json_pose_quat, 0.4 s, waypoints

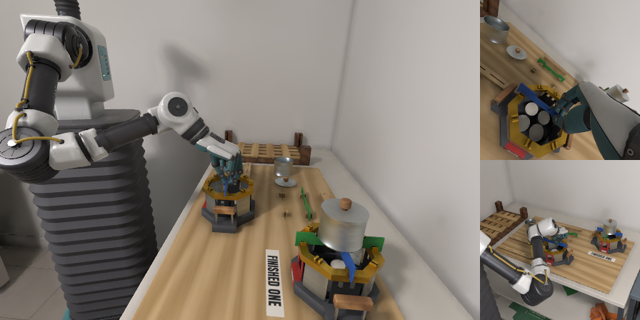R 441 -393 120, 9 0 -100, 98 -20 9, 0, tips 15 40 124, 23 54 125, 6 52 125, -11 43 56, -22 42 51. Base. Camera 353 -969 391, 19 92 -35, 98 -20 1
{"arm": {"position": [0.441, -0.393, 0.120], "rotation": [0.030, 0.773, 0.632, 0.035], "gripper": 0.000, "thumb": [0.015, 0.040, 0.124], "index": [0.023, 0.054, 0.125], "middle": [0.006, 0.052, 0.125], "ring": [-0.011, 0.043, 0.056], "little": [-0.022, 0.042, 0.051]}, "base": [0.000, 0.000, 0.000]}

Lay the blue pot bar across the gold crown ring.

{"arm": {"position": [0.440, -0.394, 0.116], "gripper": 0.001, "thumb": [0.015, 0.054, 0.119], "index": [0.022, 0.048, 0.123], "middle": [0.005, 0.044, 0.121], "ring": [-0.010, 0.043, 0.056], "little": [-0.021, 0.041, 0.052]}}
